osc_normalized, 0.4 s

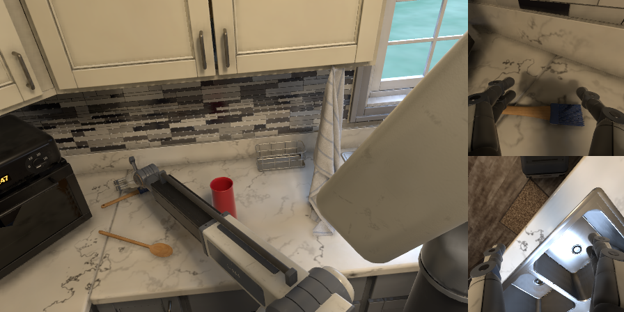R 663 -12 171, 0 0 -100, 0 100 0, 126, tips 0 -75 146, 12 74 147, -12 74 147. L 205 1038 56, 15 81 -56, 97 -24 -9, 97, tips 0 58 145, 12 -57 147, -12 -57 147. Camera -279 15 870, 59 57 -57, 65 -75 -7

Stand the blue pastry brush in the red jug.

[0.000, -0.001, 0.000, 0.000, 0.000, 0.000, -1.00, 0.000, 0.000, 0.000, 0.000, 0.000, 0.000, 0.000, 0.000, 0.000, -0.074, 0.068, -0.148, 0.076, -0.011, -0.038, -0.55, 0.000, 0.000, 0.000, 0.000, 0.000, 0.000, 0.000, 0.000, 0.000]
